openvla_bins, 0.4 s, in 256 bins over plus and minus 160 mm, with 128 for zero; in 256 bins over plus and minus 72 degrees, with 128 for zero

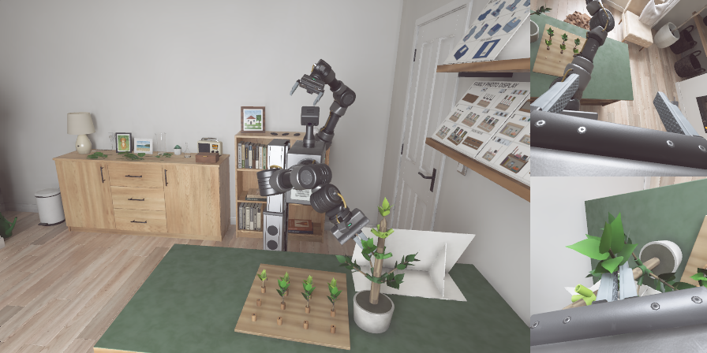R 320 224 1010, 66 75 5, -75 65 5, 5. L 179 -369 1535, -49 75 -45, -87 -44 21, 110. Base. Camera 1627, 1 -96 -29

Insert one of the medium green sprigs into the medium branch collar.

132 129 131 130 129 127 0 128 128 128 128 128 128 255 128 128 128
